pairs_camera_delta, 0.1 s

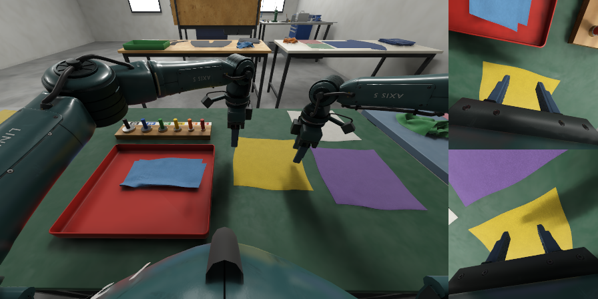R 242 9 523, -2 72 69, -29 66 -69, 57. L 34 -41 527, -1 73 68, 6 -68 73, 55. Base. Head 0 43. Camera 430, 0 -73 -68

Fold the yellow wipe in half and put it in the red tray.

R: position x=+10 y=-7 z=+4 rotation rx=-0.7 ry=-5.7 rz=-5.9 grip=-2 | L: position x=+18 y=+9 z=+10 rotation rx=+0.0 ry=+0.5 rz=+0.4 | base forward=+0 left=+0 turn_left=+0.0
